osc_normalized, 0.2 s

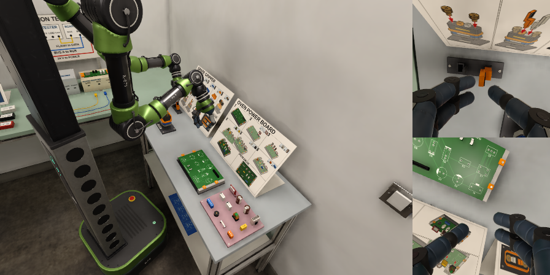R 413 -290 193, 0 0 -100, -19 98 0, 31, tips 0 -24 145, 12 24 146, -12 24 147. L 600 117 101, 1 6 -100, -31 -95 -6, 16, tips 0 17 146, 12 -16 146, -12 -15 147. Base. Camera -245 -851 847, 59 49 -64, 68 -73 7

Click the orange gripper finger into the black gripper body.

[0.000, 0.000, 0.000, 0.000, 0.000, 0.000, 0.51, 0.000, 0.000, 0.000, 0.000, 0.000, 0.000, 0.000, 0.000, 0.000, 0.000, 0.000, 0.000, 0.000, 0.000, 0.000, 0.75, 0.000, 0.000, 0.000, 0.000, 0.000, 0.000, 0.000, 0.000, 0.000, 0.000, 0.000, 0.000]
